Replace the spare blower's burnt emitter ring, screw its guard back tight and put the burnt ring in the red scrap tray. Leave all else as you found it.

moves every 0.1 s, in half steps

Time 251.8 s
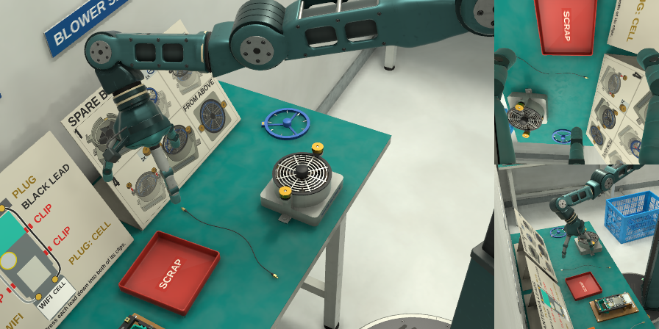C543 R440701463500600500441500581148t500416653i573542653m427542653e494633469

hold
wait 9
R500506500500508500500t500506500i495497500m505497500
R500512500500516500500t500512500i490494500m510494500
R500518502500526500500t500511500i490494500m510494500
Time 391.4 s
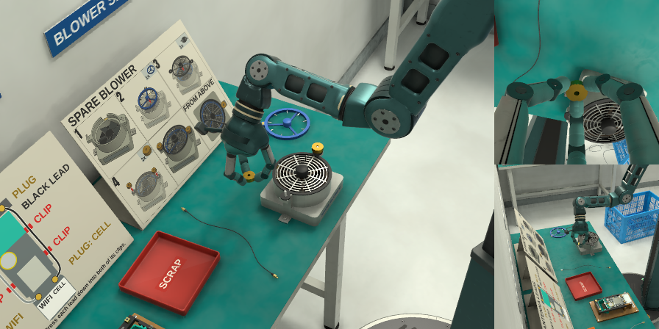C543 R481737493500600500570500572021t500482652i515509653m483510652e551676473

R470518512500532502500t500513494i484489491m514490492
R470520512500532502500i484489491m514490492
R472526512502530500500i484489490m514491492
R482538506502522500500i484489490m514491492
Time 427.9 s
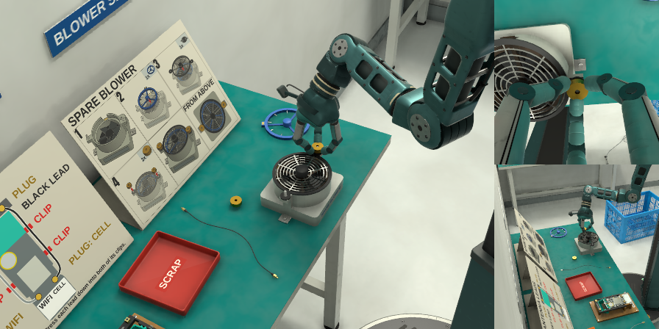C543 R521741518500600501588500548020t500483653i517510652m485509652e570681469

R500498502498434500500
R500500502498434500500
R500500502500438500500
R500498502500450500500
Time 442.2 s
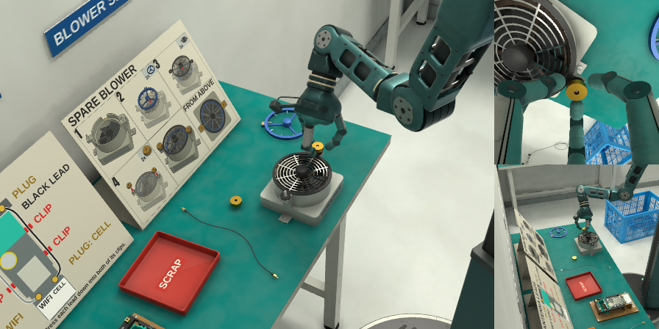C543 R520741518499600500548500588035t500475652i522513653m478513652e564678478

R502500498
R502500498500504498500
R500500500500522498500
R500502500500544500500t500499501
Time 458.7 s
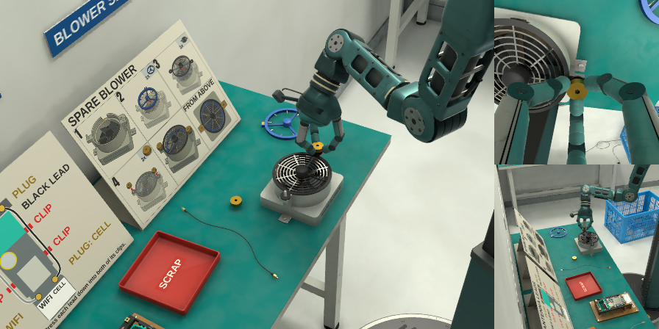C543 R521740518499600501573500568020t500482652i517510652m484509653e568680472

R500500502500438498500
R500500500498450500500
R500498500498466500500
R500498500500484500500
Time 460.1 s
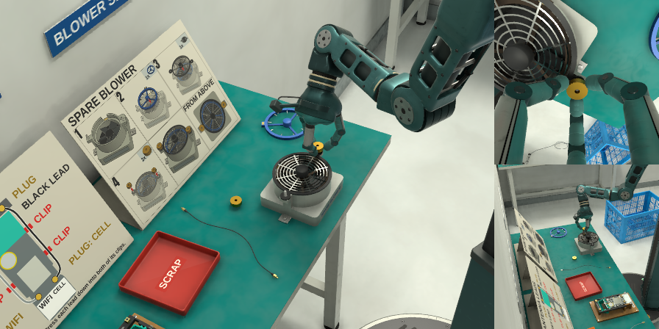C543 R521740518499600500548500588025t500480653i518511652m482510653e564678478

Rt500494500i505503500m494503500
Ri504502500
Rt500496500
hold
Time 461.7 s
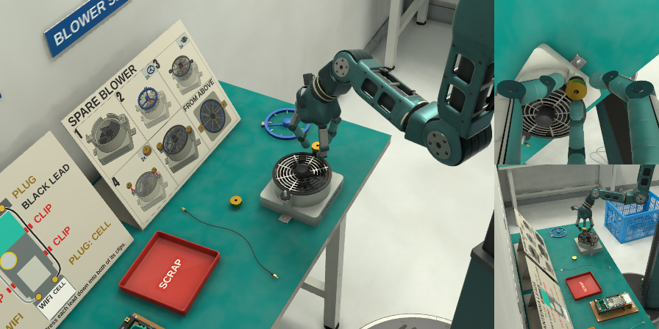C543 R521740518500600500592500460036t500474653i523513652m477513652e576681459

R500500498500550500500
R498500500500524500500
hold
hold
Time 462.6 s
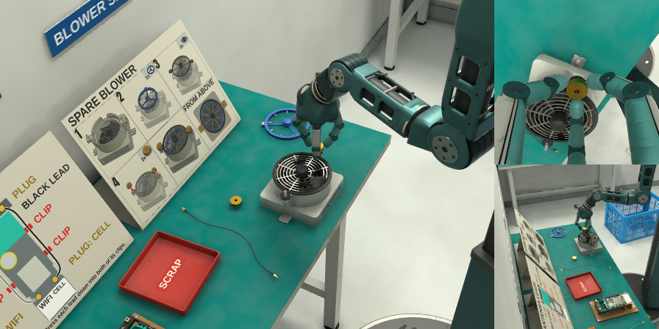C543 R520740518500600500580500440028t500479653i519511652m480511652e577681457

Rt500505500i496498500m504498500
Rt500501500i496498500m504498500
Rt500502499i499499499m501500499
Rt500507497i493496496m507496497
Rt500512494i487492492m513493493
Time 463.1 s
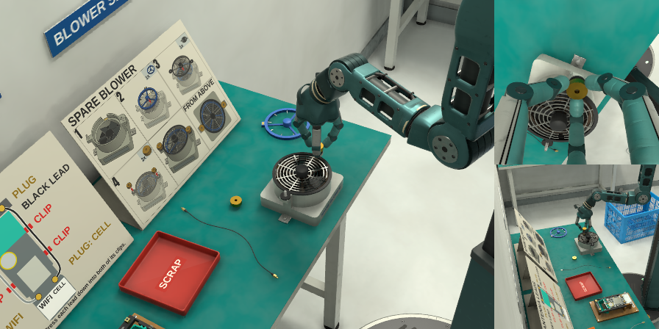C543 R520740518500600500580500440023t500481653i517510652m483510652e577681457

Rt500515493i484490491m516491491
R500500500500490500500
R502500498500478500500t500513494
R502498498500460500500
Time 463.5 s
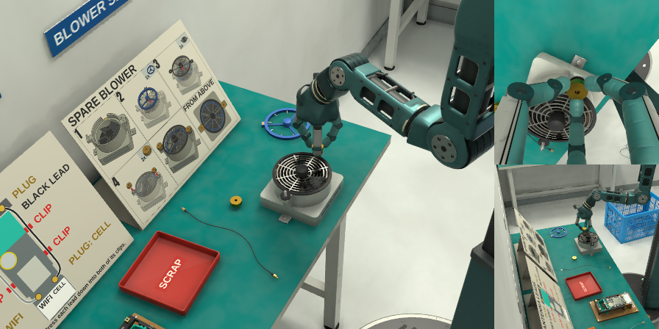C543 R520741518500600500584500447020t500482652i516510652m484509651e577681458

R502500500500444500500m514492492
R502500500500436500500
R502500500500434500500
R500500500498432500500
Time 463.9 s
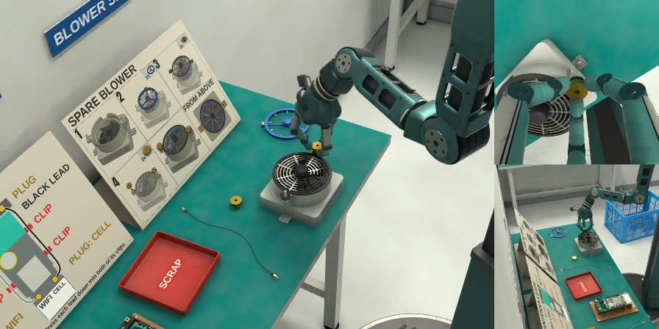C543 R521741518500600501599500488020t500482652i516509651m484509651e575681461

R500498500498432500500
R500498500500434500500
R500500500500434500500
R500500500500434500500
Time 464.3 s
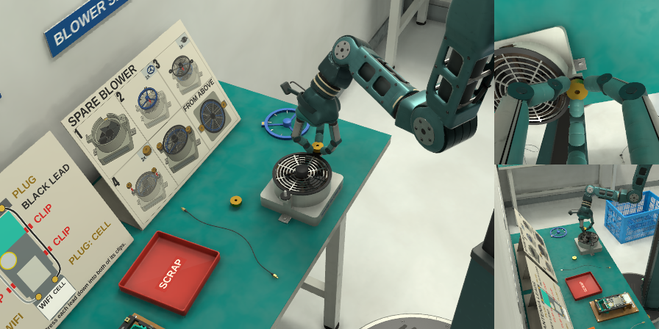C543 R521741518499600501593500536020t500482652i516509652m484509651e571681468

R500498500500434498500
R500500502500434498500
R500500502498434500500
R500498500498444500500
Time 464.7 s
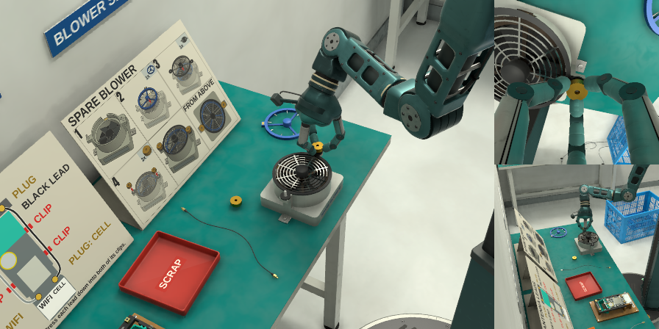C543 R521741518499600500565500576020t500482652i516509652m484509651e566679475

R500500500500458500500
R500500500500474500500
R500498500
hold
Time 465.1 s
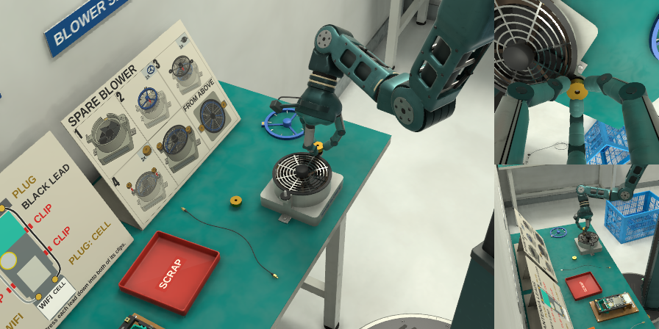C543 R521740518499600500547501588020t500482652i516509652m484509651e564678478

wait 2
Rt500509496i490494495m509494495
Rt500502499i498498499m502499499
Rt500499500i501500500m499500500
Rt500499500i501501500m499501500
Rt500498500i501501500m499501500
Rt500498500i502501500m498501500
Rt500494500i505503500m496503500
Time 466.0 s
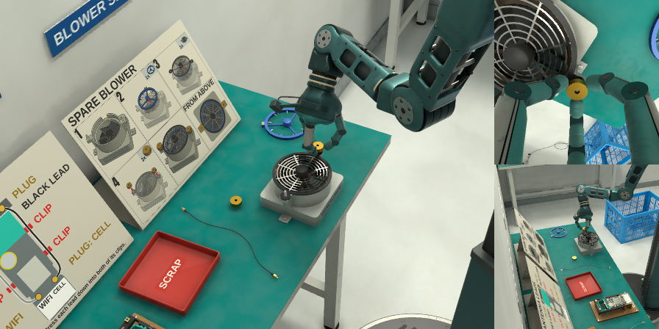C543 R521740518499600500547501588027t500479653i519511652m481511652e564678478

Ri504502500
Rt500496500
hold
R500500500500506500500t500499500
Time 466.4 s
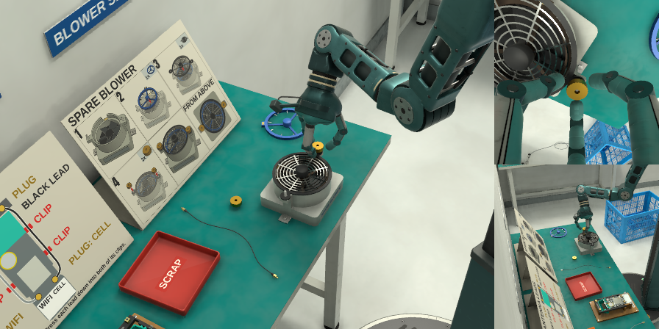C543 R521740518499600500548500588035t500474653i522513652m478513652e564678478

R500500500500522498500
R500500500500544498500m499500501
R500500500500568500500
R500500498500586500500
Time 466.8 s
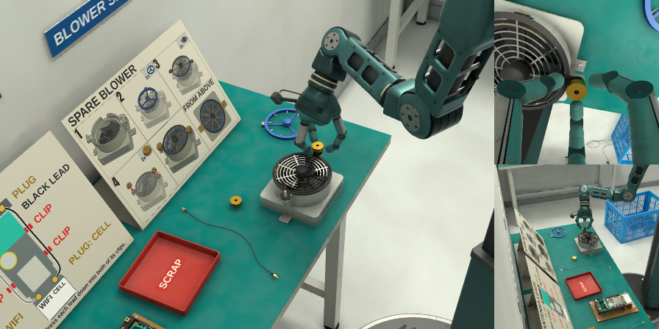C543 R521740518500600500577500563036t500473653i522513652m477513653e567679474

R500500498502592502500
R502500498502592502500
R502500500500592500500
R500498500500592500500
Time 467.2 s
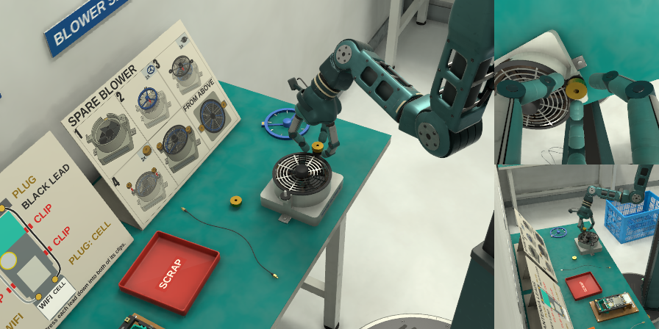C543 R521740518500600499600500500036t500473653i522513652m477513653e573681464

R498500500502592500500
R500500500502588500500
R500500498502570500500
R498500498502548502500
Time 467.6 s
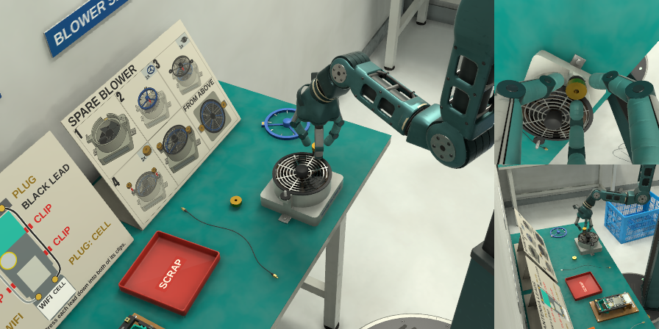C543 R521740518500600500584500446036t500473653i522513652m477513653e577681458

R498500500500524502500
R500500500500508500500
hold
R500500500
Rt500504500i497499501m504498500
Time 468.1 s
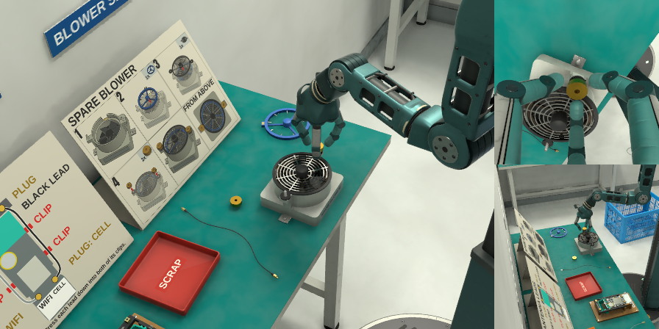C543 R520740518500600501580501440036t500473653i522513652m477513653e578681457

Rt500505500i497498501m505497500
Rt500505500i496498500m505497500
Rt500505500i495497500m505497500
Rt500505500i495497500m505497500
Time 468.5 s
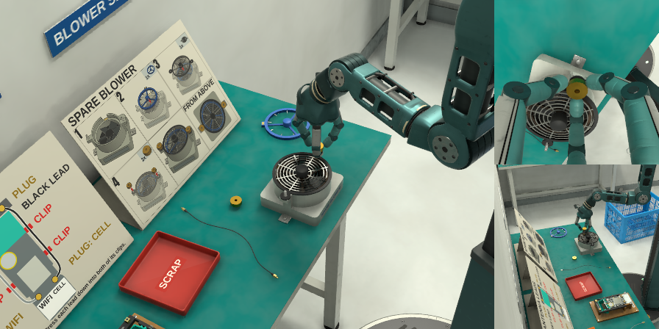C543 R520740518500600501580500440025t500479653i519511653m482510653e578681457

Rt500505500i495497500m505497500
Rt500504498i495497497m506497497
Rt500508495i488493493m512493493
Rt500513493i483490489m518490489
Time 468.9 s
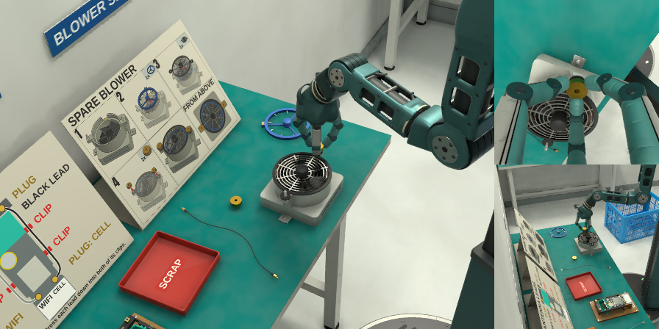C543 R520740518500600500580500440021t500481652i517510653m484509653e578681457

hold
R500498500500496500500i484491491
R500498500500484500500
R500498500500468500500m516491491
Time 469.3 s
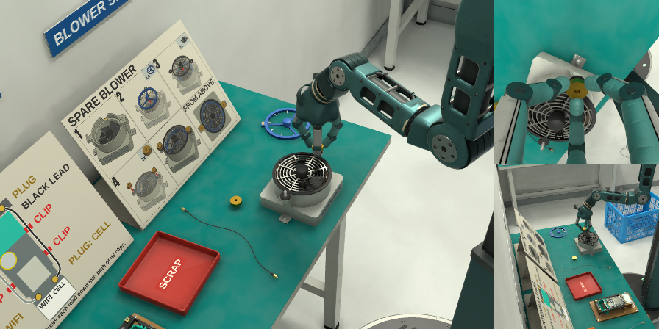C543 R520740518500600500585500447021t500482652i517510652m485509652e577681457

R500498500500452500500
R500498500500438500500
R500498500500434500500
R500498500500434500500
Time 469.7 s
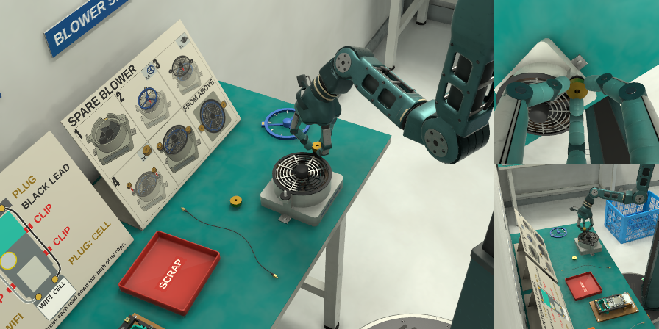C543 R521740518500600501599500488020t500482652i517510652m485509652e575681460

R500498500500434500500
R500500500500432500500
R500498500498432500500
R500498502498434500500
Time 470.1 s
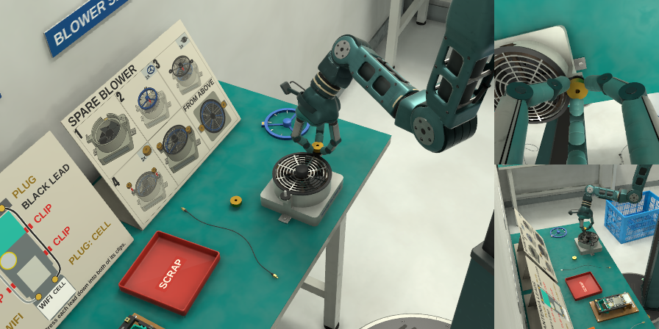C543 R521740518500600500593500537020t500482652i517510652m484509652e572681467

R500498502500434500500
R500498502500434500500
R500498502500434500500
R500498502500438500500
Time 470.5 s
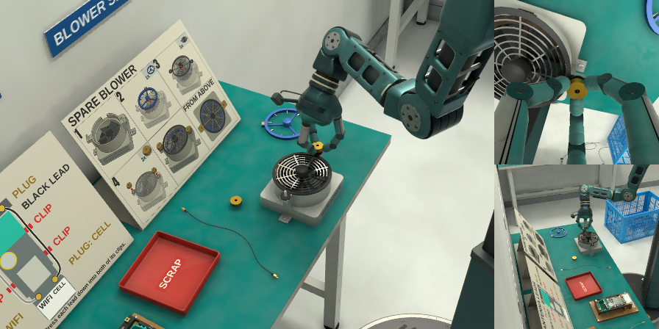C543 R521740518499600500565501576020t500482652i517510652m484509652e567679474

R500498502500450498500
R498498500500466498500
R498498500500484500500
hold
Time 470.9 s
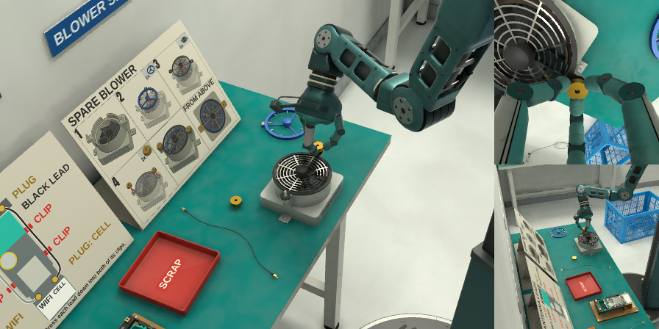C543 R521740518499600500547501588020t500482652i517510652m484509653e564678478

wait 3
Rt500507497i489494495m511494495
Rt500502499i497498499m503498499
Rt500499500i501500500m499500500
R500498500t500499500i501501500m499501500
Rt500498499i502501499m499501499
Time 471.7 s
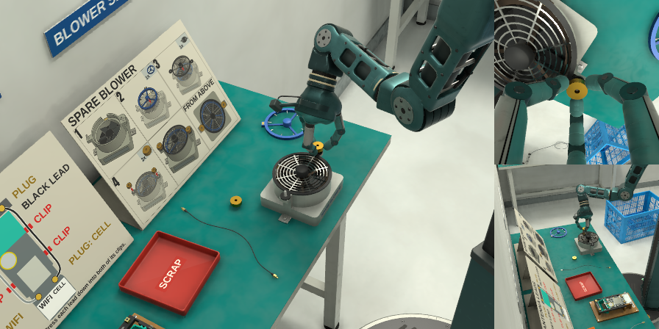C543 R521740518499600500548500588025t500480652i518511653m482510653e564678478

Ri502501499m499501499
Rt500494500i505503500m495503499
hold
hold
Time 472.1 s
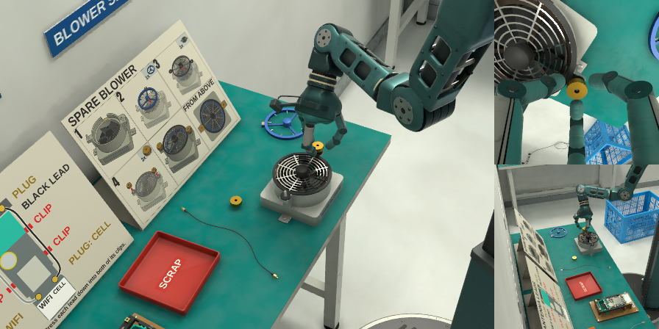C543 R521740518499600500548500588035t500474652i523513652m478513652e564678478

hold
R500500500500506500500
R500500500500522500500
R500500500500544500500
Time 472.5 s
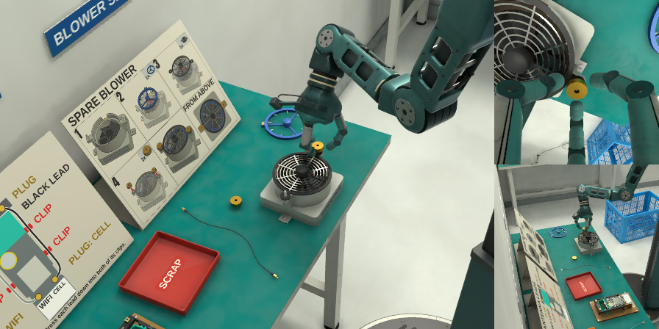C543 R521740518499600500557500582037t500474652i523513652m477513652e565678477

R500502500500568500500
R502502500500584500500
R502500498500592500500
R500500498502594500500
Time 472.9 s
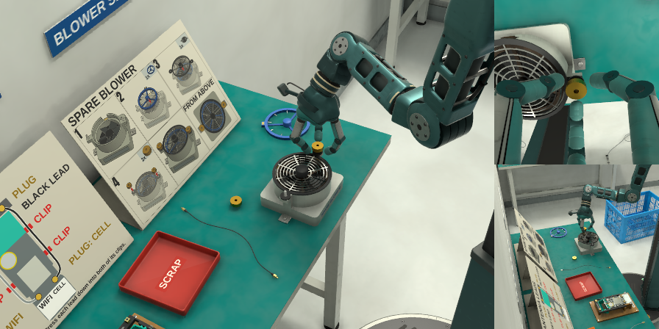C543 R521740518500600500594500533037t500474652i523513652m477513652e570680469

R500500498502592500500
R500502500500592500500
R500502500500592500500
R498500500502588500500
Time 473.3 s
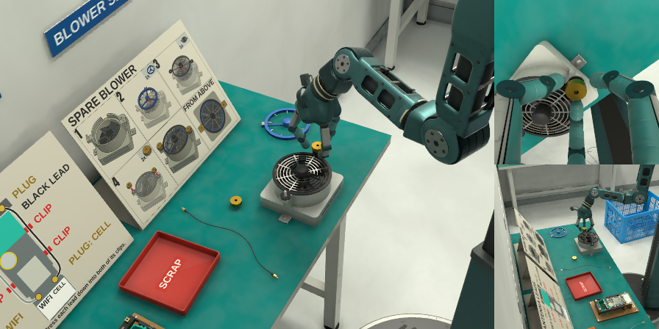C543 R521740518501600499594499467037t500474652i523513652m477513652e575681460

R498500500502570502500
R498500500502548502500
R500500500500524500500
R498500500500508500500
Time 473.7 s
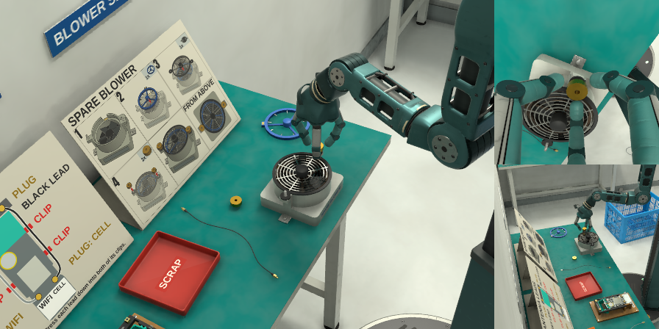C543 R520740519500600500580500440037t500474652i523513652m477513652e577681458

hold
hold
Rt500503500i497498500m503498500
Rt500504500i496498500m504498500
Rt500504500i496498500m504498500
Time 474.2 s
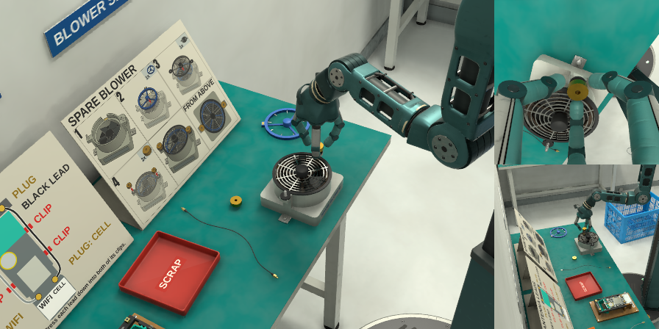C543 R520740519500600500580500440034t500475652i522513652m478513652e577681458

Rt500504500i496497500m504498500
Rt500504500i496498500m504498500
Rt500504500i496497500m504498500
Rt500504500i500500499m504498500
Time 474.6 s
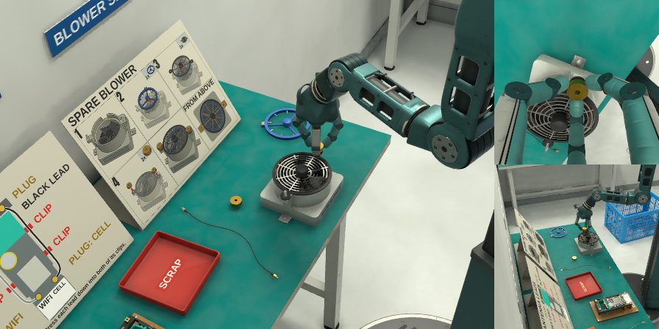C543 R520740519500600500580500440023t500481652i518510653m482510653e577681458

Rt500501500i497498499m502499499
Rt500505497i491495495m508495495
Rt500508495i486492493m512493493
R500500500500496500500t500508496i487493494
R500500500500484500500m511494495
R500498500500468500500
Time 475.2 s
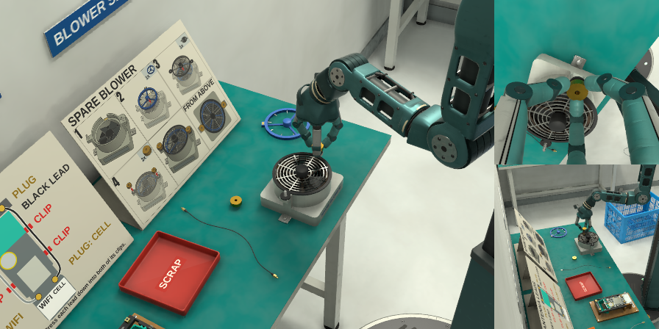C543 R520741518500600500583500444021t500482651i517510652m484509652e577681458

R502498498500450500500
R502500498500438500500
R500500498500434500500
R500498498500434500500t500509496m511494494
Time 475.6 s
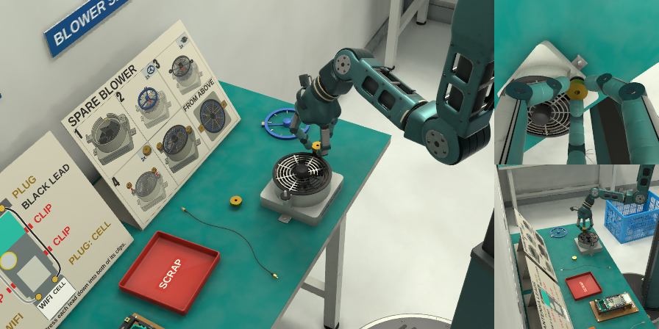C543 R520741518500600501598500482021t500482652i517510652m484509652e575681460

R500498500500434500500
R500498500500434500500
R500498500498434500500
R500496500498434500500t500508497m510494495
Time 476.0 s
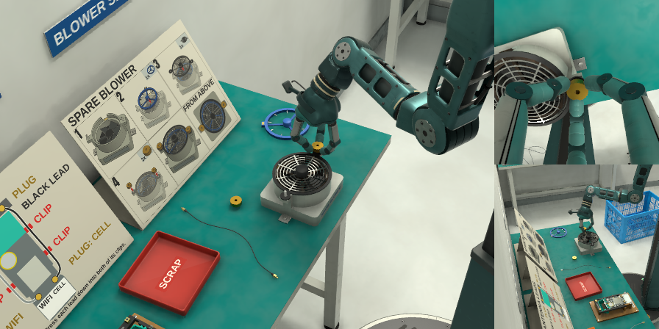C543 R520740518500600500595500531021t500482652i517510652m484509652e572681467

R500496500500434500500
R500496500500434500500m511494495
R500496500500434500500t500509496i486492493m513493494
R500496500500438498500t500511495i485491492m514492492
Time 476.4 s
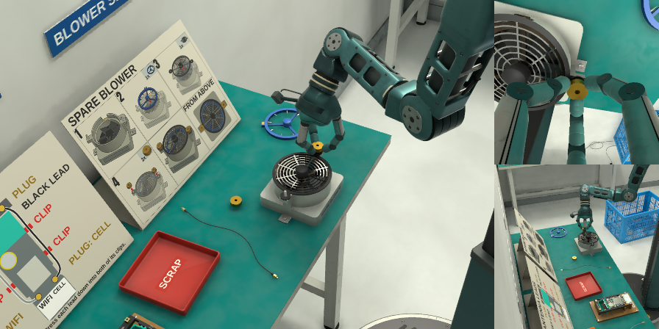C543 R521740518499600500569500572021t500482652i517510652m484509652e567679474

R500496500500450498500t500512494i484490491m515491491
R500496500500466500500
R500496500500482500500
hold
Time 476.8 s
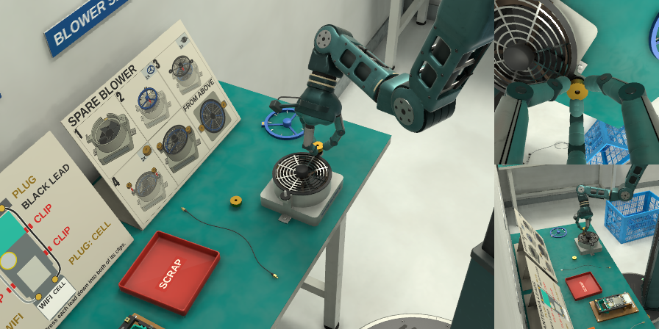C543 R521740518500600500547500588020t500483652i517510652m484509652e564678478

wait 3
Rt500507497i489493495m510494495
Rt500502499i497498499m502499499
Rt500499500i501500500m499500500
Rt500499500i501501500m499501500
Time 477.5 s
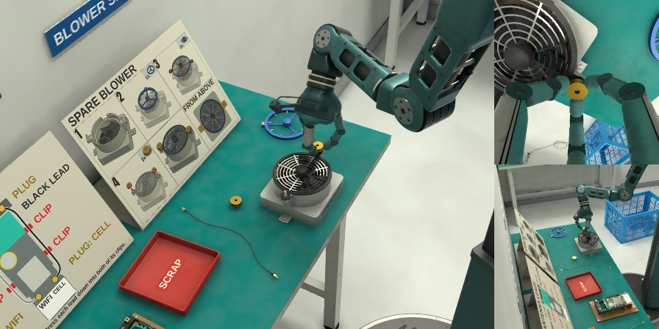C543 R521740518500600500547500588024t500481652i518510653m482510653e564678478

Rt500498500i502501500m499501500
Rt500498499i502501499m499501499
Rt500495500i504502500m496502500
Rt500495500i504502500
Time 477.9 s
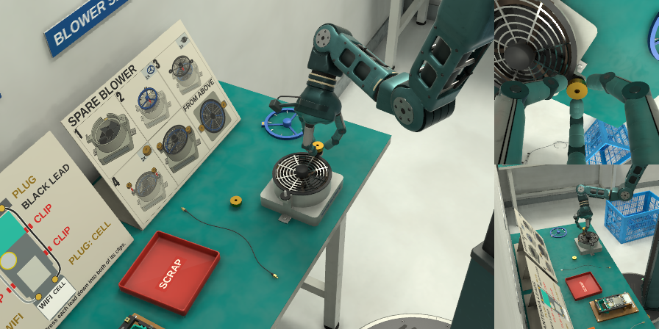C543 R521740518500600500547500588030t500477652i521512652m480512652e564678478

Rt500496501m497502500
Rm498501500
R500500500498506500500t500499500
R500500500500524500500t500499500
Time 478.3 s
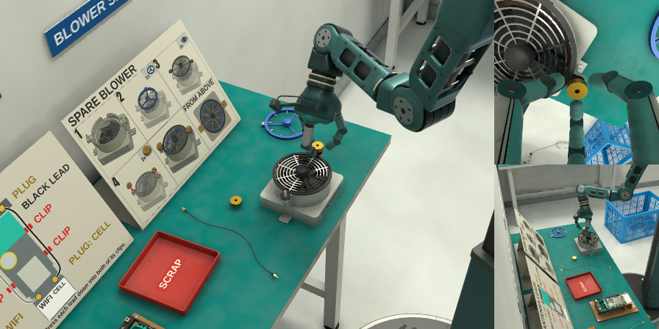C543 R521740518500600500551500586036t500474652i523513653m477513652e564678478

R500500500500544500500
R500500500500568500500
R502500500500586500500
R502502498500592500500
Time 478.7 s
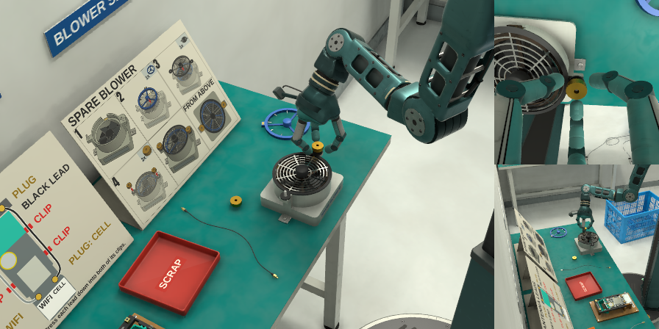C543 R521740518500600500587500549036t500474652i523513653m477513652e569680472

R500502498502592500500
R500500498502592500500
R500500498502592502500
R500500498502592502500
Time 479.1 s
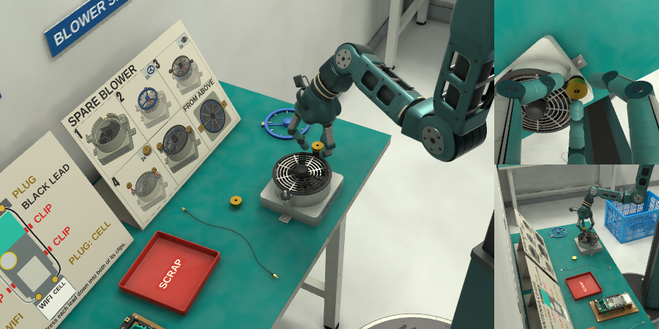C543 R521740518500600500598500483036t500474652i523513653m477513652e574681462

R500500500502588500500
R500500500500570500500
R498500500500548502500
R498500500500524502500
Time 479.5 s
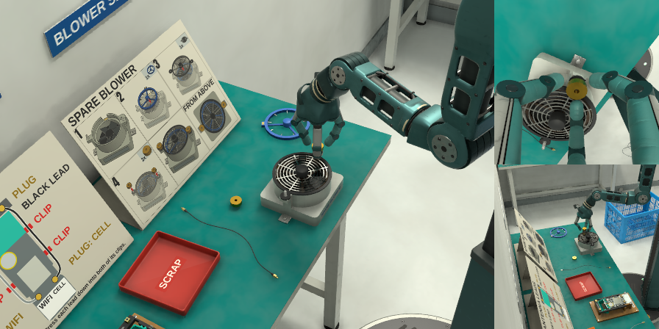C543 R520740518499600500581500441036t500474652i523513653m477513652e577681458

R500500500500508500500
hold
hold
Rt500504500i496498500m503498500
Rt500505500i495497500m504498500
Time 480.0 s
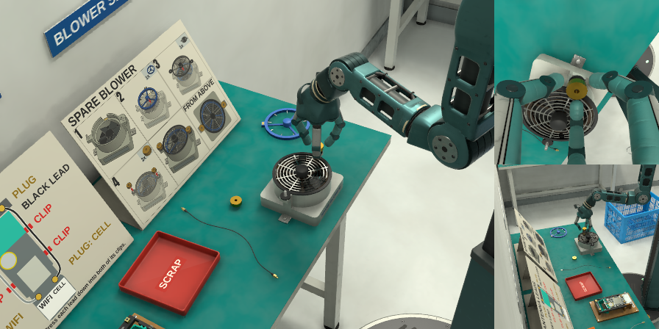C543 R521740518500600500580500440035t500474652i522513653m478513652e577681457

Rt500505500m504498500
Rt500505500i495497500m504498500
Rt500505500i495497500m504498500
Rt500505500i495497500m504498500
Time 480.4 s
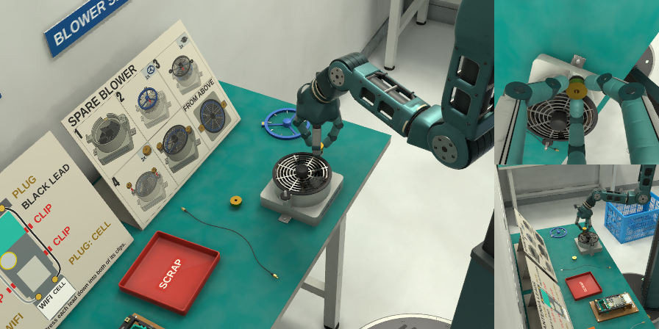C543 R521740518500600500580500440023t500481653i517510653m482510653e577681457

Rt500499500i500500499m505497500
Rt500504497i493496496m505497497
Rt500510495i487492493m511494494
Ri486492493
R500500500500496500500
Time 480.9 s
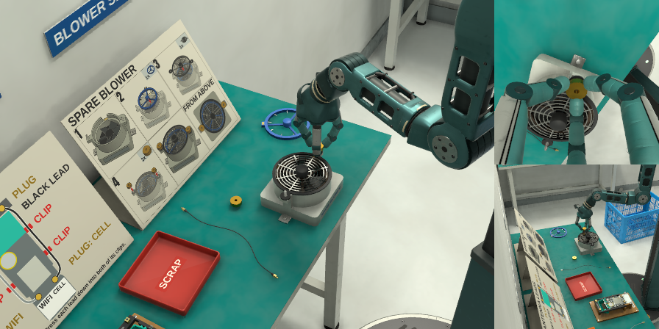C543 R521740518500600500580500440020t500482652i516509653m484509652e577681457

R500500500500484500500m511494494
R500500500500468500500
R500498498500450500500
R500498500500438500500
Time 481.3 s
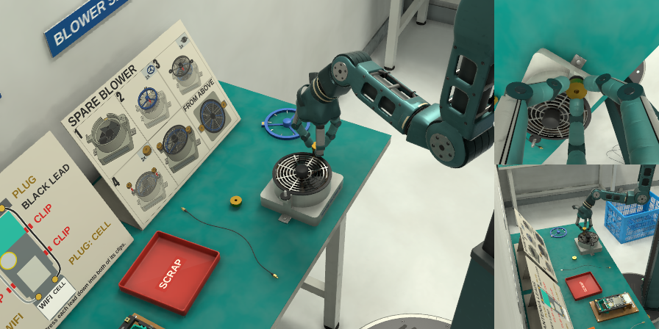C543 R521740518500600500591500459020t500481652i516509653m484509652e577681458

R500498500500434500500
R500498500500434500500
R498498500500434500500
R498498500500434500500
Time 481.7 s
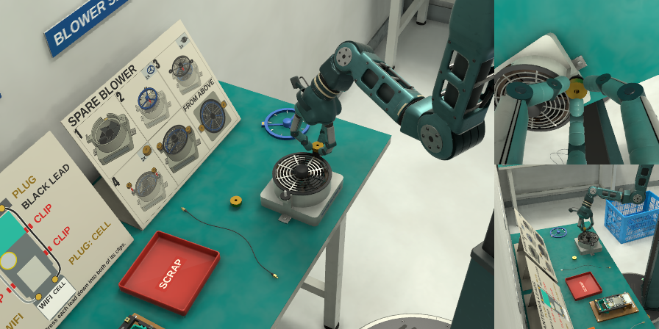C543 R521740518500600500600500507020t500482652i516509653m484509652e573681463

R498498500500434500500t500510496i487492493
R500498500498434500500i487492493
R500498500498434500500t500511495i485491492m513492493
R498498500500434500500i485490492
